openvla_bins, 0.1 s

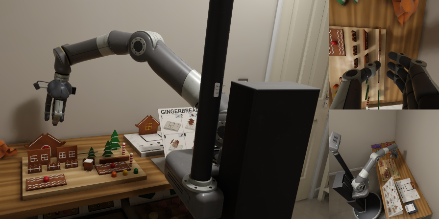R -478 39 1227, -26 93 27, -41 -36 84, 17, tips 0 -21 176, 30 19 178, 0 19 178, -30 19 178. Base. Camera 594, 7 -96 -26

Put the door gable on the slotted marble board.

121 134 123 127 128 128 29 128 128 128 128 128 128 128 128 128 128 128 128 128 128 128
